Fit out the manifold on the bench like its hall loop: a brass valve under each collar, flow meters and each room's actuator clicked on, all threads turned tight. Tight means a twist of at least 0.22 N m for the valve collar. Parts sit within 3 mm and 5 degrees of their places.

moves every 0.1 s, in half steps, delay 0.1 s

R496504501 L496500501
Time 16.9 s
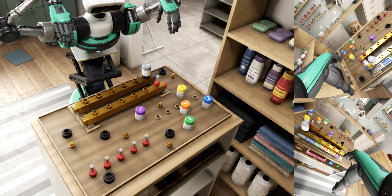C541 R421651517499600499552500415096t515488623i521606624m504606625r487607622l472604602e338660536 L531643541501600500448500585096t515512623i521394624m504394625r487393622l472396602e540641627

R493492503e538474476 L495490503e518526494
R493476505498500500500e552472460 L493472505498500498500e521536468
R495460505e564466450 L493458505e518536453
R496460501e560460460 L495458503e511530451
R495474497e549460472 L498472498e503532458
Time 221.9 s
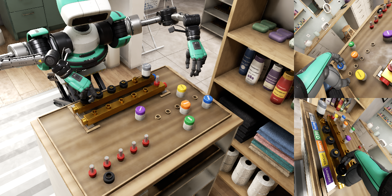C541 R445695464500600500598500482041t514520624i523575625m506576625r490541556l478541551e337661460 L562675497500600500470500595048t515484624i524422625m506422625r490460566l479461559e542658599

R498502500500488500500r500499505l501498506
R498502500500460500500
R498504500500432500500m501500500r500500502l500500503
R498504498500410500500t501500500r500500502l500500502
R498502498500398500500r500500502
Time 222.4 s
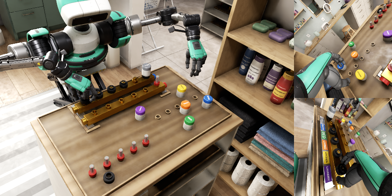C541 R444695464500600500600500507047t514516624i524578625m506578625r490540562l478539558e337662460 L562675497500600500470500595048t515484624i524422625m506422625r490460566l479461559e542658599

R500502498500392500500r500500502
R500502498500392500500r500500502l501500501
R500502498500392500500e577468464
R500502498500392498500
R502502498500392500500
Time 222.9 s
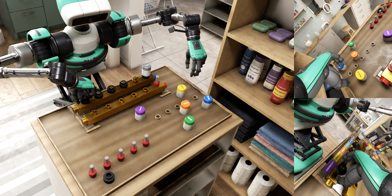C541 R444695463500600500557500582047t515516624i524578625m507578625r490540566l479539560e351657451 L562675497500600500470500595048t515484624i524422625m506422625r490460566l479461559e542658599

R502502498500394500500e595476476
R502502500498394500500
R500502500498394500500e588478490
R502504500498394500500
R502504498498400502500t500505500i500495500m500496500
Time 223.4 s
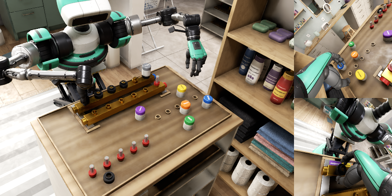C541 R445695463500600500468500595047t515516624i524578625m507578625r490540566l479539560e374652445 L562675497500600500470500595048t515484624i524422625m506422625r490460566l479461559e542658599

R502502500498410502500t500510500i500489500m500490500e556482504
R500502500500434502500t500512500i500488500m500489500e541468511
R500500500500464500500t500503500i500499500m500499500
R500502500500500500500t500508498i499498498m499498498r500501498l500500498
R498504500500538500500t501515496i499495498m499495497r500500497e479494502
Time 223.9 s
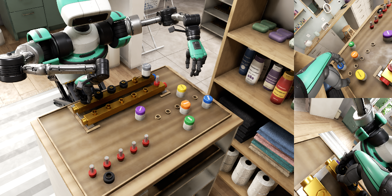C541 R445695463500600500417499556035t515521625i524571626m507571626r490540566l479539560e386648446 L562675498500600500470500595048t515484624i524422625m506422625r490460566l479461559e542658599

R498502500500570500500t501516496i499493498r500500497l501500497
R498502502498592500500t501516496i499491498m500492498r500500497e440496503
R496502501500602500500t501513498i499492499m500493499r500500497l501500497
R498500502500606498500t501510498i499494499m500494499r500500497
R498502502500606498500t502512498r500500497l500500498e409512513
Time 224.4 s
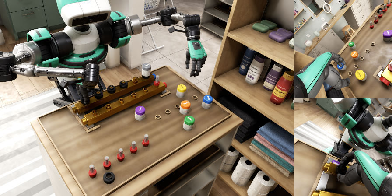C541 R445695463499600500461500592033t514523624i524570625m506572625r490540561l479539556e376648446 L562676497500600500470500595048t515484624i524422625m506422625r490460566l479461559e542658599

R498502502500606498500t502511498r500501497l500500498
R498502502500606500500t502512497l500500498e406514527
R498504502502606500500t502514497i499493499m500493498r500501498l500501498
R500502502500606500500t502512497i500494499m500494498
R500502502500606498500t502513497i499493499m500493498r499501499l500501499
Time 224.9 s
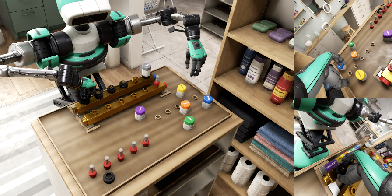C541 R444695463499600500550500587033t514523624i523571625m506572625r490541558l479540553e353653451 L562675498500600500470500595048t515484624i524422625m506422625r490460566l479461559e542657599

R500502502500608498500t502515497m500492498l500501499
R500502502500608500500t502516496i499492498r500501499
R500502502500602500500r500502499l500501499
R500502502500590500500m500491497
R500502500500568500500t501508498i499495499m500495498r499500500
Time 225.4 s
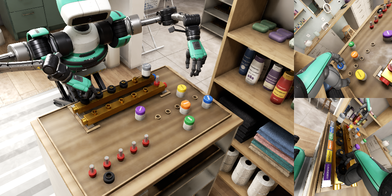C541 R445695464500600500599500514032t514524624i524571625m507572625r490542556l478541551e338661459 L562675498500600500470500595048t515484624i524422625m506422625r490460566l479461559e542657599

R500502500500538500500t500501500i499500500m500499500r500499501l500499500
Rt500499500i500501500m500501500
Rt500499500i500502500m500502500
Rt501498500i500502500m500502500
Rt501498500i500503500m500502500
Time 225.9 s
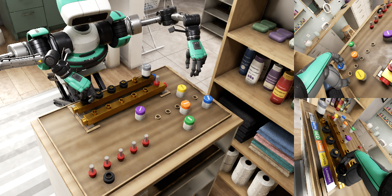C541 R445695464500600500598500482038t514521624i524573625m507575625r490542557l478541551e336662460 L562675497500600500470500595048t515484624i524422625m506422625r490460566l479461559e542657599

Rt501495500i500505500m500504500r500499502l501499502
Rt500495500m500503500l501499505
Rt500496500r500499506
R500502500500490500500r500499504
R500502500500464500500l500500502
R498502500500434502500r500500502l500500502
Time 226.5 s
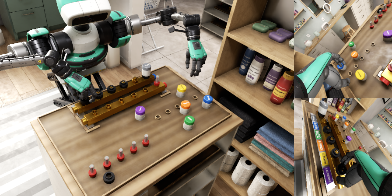C541 R445695464500600500599500487047t515516624i524578625m507578625r490540562l478540556e337662460 L562675497500600500470500595048t515484624i524422625m506422625r490460566l479461559e542657599

R498504500500410502500r500500502
R498504498500398500500r500500502l500500502
R501502496500394500500r500500502
R500502498500392500500r500500502l501500501
R500502500500392500500l501500501e579466464
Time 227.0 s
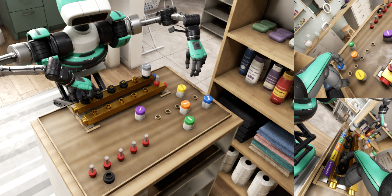C541 R444695463499600500578501562047t515516624i524578625m507578625r490540565l478540559e343660455 L562675497500600500470500595048t515484624i524422625m506422625r490460566l479461559e542657599

R500502498500392500500
R500500498500394500500
R502502498500394500500e598478474
R502504500500394500500
R502502500498394500500e588480488
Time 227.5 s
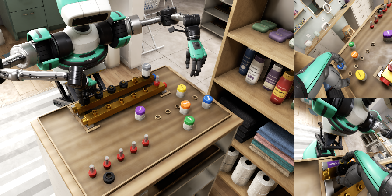C541 R445695463500600500498500600047t515516624i524578625m507578625r490540566l479539559e364654447 L562675497500600500470500595048t515484624i524422625m506422625r490460566l479461559e542658599

R502504500498392500500
R502502498498398500500t500504500i500495500m499495500e574488498
R502504500500410502500t500510500i500490500m499490500e559486503
R500502500498430502500t500512500i500488500m500488500e539468510
R500502500498460502500t501504500i499499500m500499500
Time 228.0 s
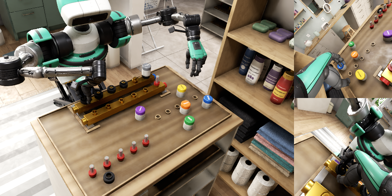C541 R445695463500600500423500564035t515522624i524571626m506572626r490540566l479539559e383651445 L563676497500600500470500595048t515484624i524422625m506422625r490460566l479461559e542657599

R498502500498496500500t501508498i499498499m500498498r500500498l500500498
R498504500500536500500t501515496i499495498m500494497r500500497e479494502
R498502500500566500500i499494498l501500497
R498502500500590500500t501517496i499492498m500491497r500500497e444498502
R496502501500602498500r500500497l501501498
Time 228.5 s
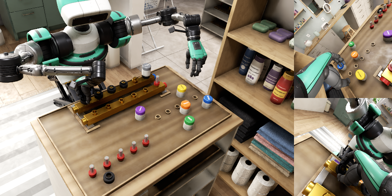C541 R445696463500600499436500577033t515524624i524571625m506572625r490540563l479540557e383648446 L563675497500600500470500595048t515484624i524422625m506422625r490460566l479461559e542657599

R496500501500606498500r500500497l500500498e414508508
R498502502502606498500r500500497l500500498
R498502502502608498500e406512520
R498500502500608498500t503516497i499493499r500501497l500501498
R498502502500608500500
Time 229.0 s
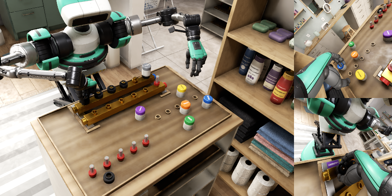C541 R445696463499600500523500597032t513524624i524570625m506572625r490540559l479540554e363651448 L563675497500600500470500595048t515484624i524422625m506422625r490460566l479461559e542658599

R498502502500608500500e410524536
R500502502500606498500t504516496r499501499l500501498
R500502502500606498500
R500502502500606498500
R500502502500602500500i499492498r500501499
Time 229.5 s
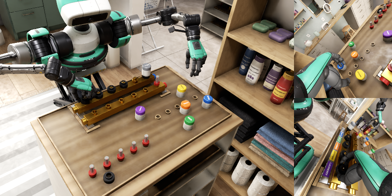C541 R445696463499600501591500541032t515524624i524571625m506572625r490542557l478542551e342658457 L562675497500600500470500595048t515484624i524422625m506422625r490460566l479461559e542657599

R500502502498592500500
R500502502498572500500t501509498i499495499m500494499
R500502502498540500500t500502500i500499500m500499500r500500501
R500502502500516500500t500499500i500501500m500501500r500499501
Rt501499500i500502500m500501500
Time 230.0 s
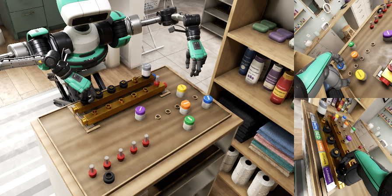C541 R445696464500600500599500483034t514523624i524571625m506573625r490542557l478542551e337661460 L562675497500600500470500595048t515484624i524422625m506422625r490460566l479461559e542657599

R498502500t501498500i500502500m500502500
Rt501498500i500503500m500502500
Rt500494500i500505500m500506500r500500502l500499502
Rm500505500r500498503l500499503
Rm500502500r500499506l500498506
R500502500498490500500m500499500
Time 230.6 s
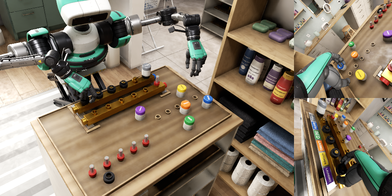C541 R444696464500600501598500482046t515517624i524577625m507580626r490540559l478541553e337661460 L562675497500600500470500595048t515484624i524422625m506422625r490460566l479461559e542657599

R500502500498466500500m500498500r500499503l500500503
R498502500498438500500r500500502l501500502
R498504498500412500500r500500502
R498504498500398500500
R500502498500394500500r500500502l500500501
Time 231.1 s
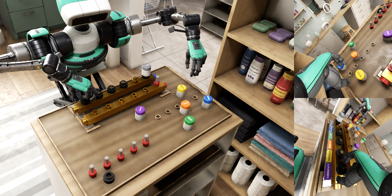C541 R444696464500600500596500528047t515516624i524578625m507578626r490540565l479539558e338661459 L562675497500600500470500595048t515484624i524422625m506422625r490460566l479461559e542657599

R500502498498394500500
R500502498500392500500l500500501
R500502498500392500500
R502502498500392500500e595474467
R502502498500394500500
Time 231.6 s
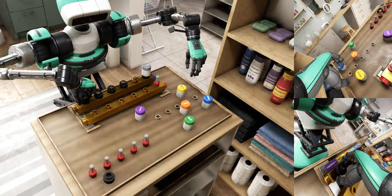C541 R444695463500600500535500594047t515516624i524578625m507578626r490540566l479539559e355656450 L562675497500600500470500595048t515484624i524422625m506422625r490460566l479461559e542657599

R502502500500394500500e594476482
R500502500498394500500
R500502500498392500500e583482494
R502504500498396502500t500504500i500496500m500496500
R502502498498408502500t500509500i500490500m500490500e563482503
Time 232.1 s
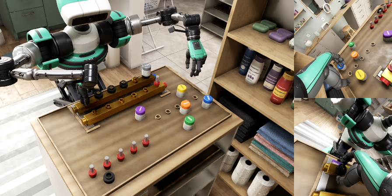C541 R445695463501600501446500584046t515516624i524578625m507578626r490540566l479539559e377652445 L562675497500600500470500595048t515484624i524422625m506422625r490460566l479461559e542657599

R502504498498428500500t500505500i500494500m500494500e545470510
R500502500500458500500t501506499m500498499r500501499
R498502500500492500500t501510498i499497499m500496498r500500497l500500498
R498504500500532500500t501515496i499493498m500493497l501500497e483492502
R498502500500564500500t500514497i499494498r500500497
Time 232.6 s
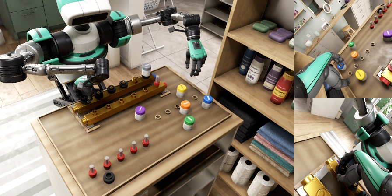C541 R445696463500600501418500557034t515523624i524571625m507572625r490540565l478539558e386649446 L562675498500600500470500595048t515484624i524422625m506422625r490460566l479461559e542657599

R498502500500588500500t501511498i499495499m500494499r500500497l501501498
R496502501500600500500t501510498r500500497l500500498e432504504
R498502502500606500500m499493498r500500497l500500498
R498502502500608500500t502513498i499494499m499492498r500500497l500500498
R498502502500608498500t502515497i499493499m499491498l500501498e404512520
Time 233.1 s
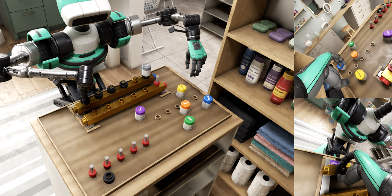C541 R445696463500600500484500599033t514523624i523571625m506572625r490540560l479540555e372649446 L563676497500600500470500595048t515484624i524422625m506422625r490460566l479461559e542658599

R498502502500606498500t501513497i500494499m500492498r500501497l500501498
R498502502500606498500t502514497i500493499l500501498
R500504502500606498500t502515496i499492498m500491497l500501498e410524536
R500502502500606500500r499501499
R500502502500606500500
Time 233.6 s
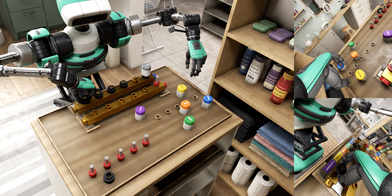C541 R445696463500600499569500573032t514524624i524570625m506572625r490541557l478541551e349655453 L562675497500600500470500595048t515484624i524422625m506422625r490460566l479461559e542658599

R500502502500608500500r500502499
R500502502500604498500
R500502502500592498500
R500502500500574500500t501510498i499495499m500494498
R500502500500544500500t500502500i500499500m500498500
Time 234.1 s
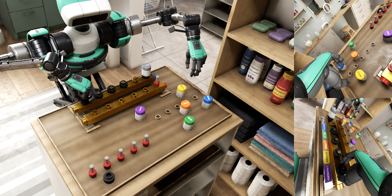C541 R445696464500600500600500496032t514524624i524570625m506572625r490543556l478542551e337662460 L562675497500600500470500595048t515484624i524422625m506422625r490460566l479461559e542658599

Rt500499500i500501500m500501500r500499500
R498502500500504500500t500499500i500501500m500501500
Rt500498500i500502500m500502500
Rt500498500i500502500m500502500
Rt501494500i500505500m500505500r500499502l500499501
Rm500503500r500499504l501497503
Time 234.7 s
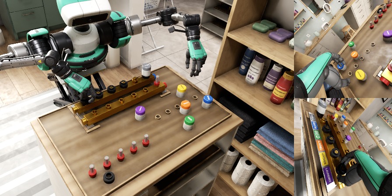C541 R445696464500600500598500482038t514521624i524573625m506575626r490542556l478542551e336661460 L562675497500600500470500595048t515484624i524422625m506422625r490460566l479461559e542658599

Rr500499507l500498505
R500502500500494500500l500499503
R500502500500470502500r500499503l500500502
R500502500500442502500r500500502l501500502
R498504500500418500500r500500502
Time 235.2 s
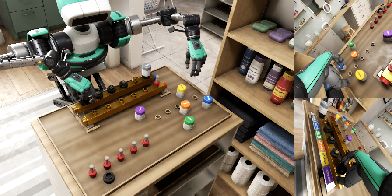C541 R444696464500600500599500490047t515516624i524578625m507578626r491540563l478539556e337662460 L562675497500600500470500595048t515484624i524422625m506422625r490460566l479461559e542658599

R498504498500402500500l500500502
R498502498500394500500r499500502l500500502
R500500498500392500500
R500502498500392498500l500500502
R500504498500394498500
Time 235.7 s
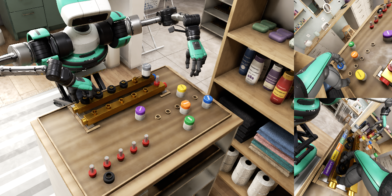C541 R444696463499600499576501565047t515516624i524578625m507578626r490540566l479539559e346658454 L562675497500600500470500595048t515484624i524422625m506422625r490460566l479461559e542658599

R500504498500394500500e593474467
R502502498500394500500
R502502500498392500500e594476480
R502504500498392500500
R502502498498394502500e590480493
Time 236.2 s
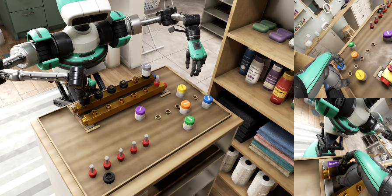C541 R445696463501600500493500600047t515516624i524578625m507578626r490540566l478539560e367654446 L562675497500600500470500595048t515484624i524422625m506422625r490460566l479461559e542657599

R502502498500396502500t500502500i500497500m500497500
R502502500498406500500t500508500i500492500m500491500e561486501
R500502502498422500500t500512500i500488500m500488500e547474508
R500500500498452500500t500503500i500499500m500499499l501500500
R500502500500484502500t500505499i499499499m500498498r500500498l501500498e507478508
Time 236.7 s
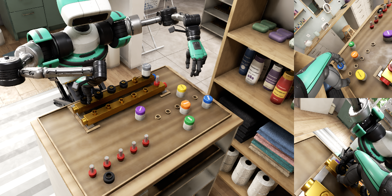C541 R445696463501600501421500562034t515522624i524571626m506572626r490540566l478539560e385650445 L563675497500600500470500595048t515484624i524422625m506422625r490460566l479461559e542657599

R500504498500524500500t501512497i499497498m500496497r500500497l501500497
R498502500500558500500t501515497i499494499m500494498
R496502499500584500500t501513497i499493499m499492498r500500497l501500497e445502500
R496502501500600500500t501509498i499494499m499493498r500500497
R498502502500606500500t502510498m500493499l501500498e421504507
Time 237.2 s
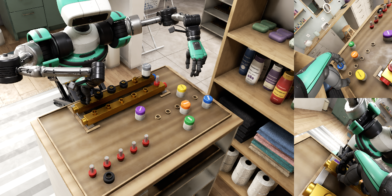C541 R445696463500600500439500579033t515524624i524571625m506572625r490540563l479539557e381649445 L563676497500600500470500595048t515484624i524422625m506422625r490460566l479461559e542658599

R498502502500608498500t502512498i499494499m500492499r500500497l500500498
R498502502500606498500t502515497i499493499m500492498l500500498e406510518
R498502502500608498500r500501497l500500498
R498502502500608500500t502515496l500501498
R498502502500608500500r500501498e408522535
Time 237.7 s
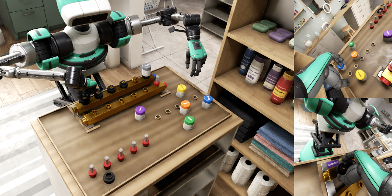C541 R445696463500600499526501597032t515524624i523570625m506572625r490540559l479539553e359652449 L562675497500600500470500595048t515484624i524422625m506422625r490460566l479461559e542657599

R500502502500606498500
R500502502500606498500
R500502502500608498500r500501499l500501499
R500502502500606500500
R500502502500594500500
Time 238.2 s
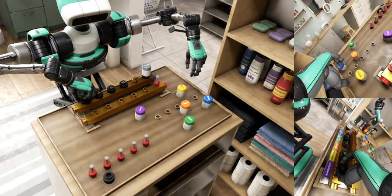C541 R445696464499600500593500538032t515524624i523571625m506572625r490541557l478540552e340659458 L562675497500600500470500595048t515484624i524422625m506422625r490460566l479461559e542658599

R500502500498578500500t501511498i500494499m500493499r500501499
R500502500498550500500t501504500i500498500m500498500r499500500
Rt500499500i500501500m500501500r500499500
R498502500500506500500t500499500i499501500
Rt500498500i499502500m500502500
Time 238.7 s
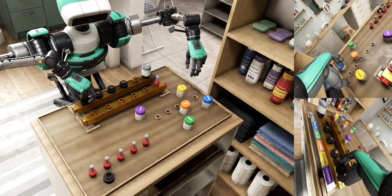C541 R445696464500600500599500483034t514523624i524571626m506573626r490541556l478541551e337662460 L562675498500600500470500595048t515484624i524422625m506422625r490460566l479461559e542658599

Rt500498500i500502500m500502500
Rt500495500i500505500m500505500r500500502l500499501
Rt501495500i500505500r500498503
Ri500503500m500501500r500499506l501499505
R500504502500496502500r500500504l501499504
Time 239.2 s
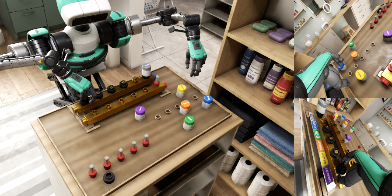C541 R444696464500600500598500482046t515518624i523578626m507579626r490539559l478540552e336662460 L562675497500600500470500595048t515484624i524422625m506422625r490460566l479461559e542658599

R500504502500474502500t500499500r500500503
R500502500500446500500r500500502l500500502
R500502498500418500500r500500502l500500502
R498502498500402500500r500500502
R498502498500394500500r500500502l500500502
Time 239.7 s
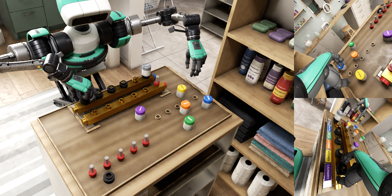C541 R444696464499600499597501523046t515516624i523578626m506578626r490540564l479539557e338662459 L562675497500600500470500595048t515484624i524422625m506422625r490460566l479461559e542658599

R500502498500392500500
R500502498500392500500r500501501l500500502
R500502498500392500500
R500502498500394500500e587476468
R502504498500394500500
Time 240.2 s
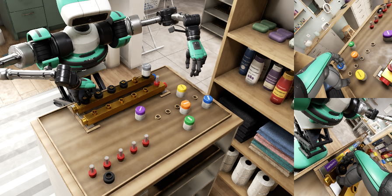C541 R444696463500600499540501592046t515516624i523578626m506578626r490540566l478539560e353657450 L562675497500600500470500595048t515484624i524422625m506422625r490460566l479461559e542658599

R502502500500394500500e594476480
R502502500500392500500
R502502500498394500500e586482492
R502504498498394500500t500502500i500497499m500497499
R502502498498404500500t500508500i500492499m500491499e563484501
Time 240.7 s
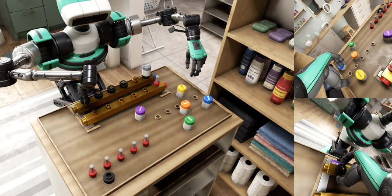C541 R445696463501600500451500587046t515516624i523578626m506577626r490540566l478539560e376653445 L562675497500600500470500595048t515484624i524422625m506422625r490460566l479461559e542658599

R500502500500420502500t500509500i500491500m500491500e547472508
R500502500498450502500t500504500i500499500m500499500l501500499
Rt501507498i500499499m500498498r500500497l501500498e510476508
R500504500500520500500t501514496i499496498m500495497l501500497
R498502500500554500500i499495499m500494498r500500497
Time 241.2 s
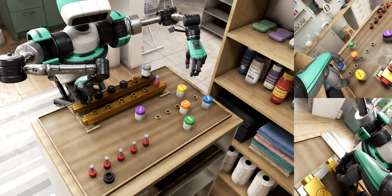C541 R445696463500600500417500555034t516523624i524572625m506573625r490540564l479539558e386649446 L562676498500600500470500595048t515484624i524422625m506422625r490460566l479461559e542657599

R496502499500582498500t500514497i499493499m499491498r500500497l500500498e449504499
R496502501500598498500t500508499i500495500m499493499l500500498
R498502502500606500500t501510499r500500497l500500498e421502507
R498502502500608500500t501513497i500494499m500492498r499500497l500501498
R498502500500608500500t502516496l500501498
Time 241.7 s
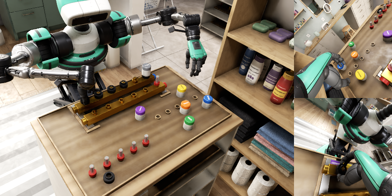C541 R445696463500600499478501598033t515523624i524570625m506572625r491540560l479540555e374650446 L562675497500600500470500595048t515484624i524422625m506422625r490460566l479461559e542657599

R498502502500606498500i499494499r500501497l500501498e403514524
R498502502500606498500t502514497r500501498l500501498
R498502502500606498500l500501498
R500504502500608498500
R500504502500606500500r500501499
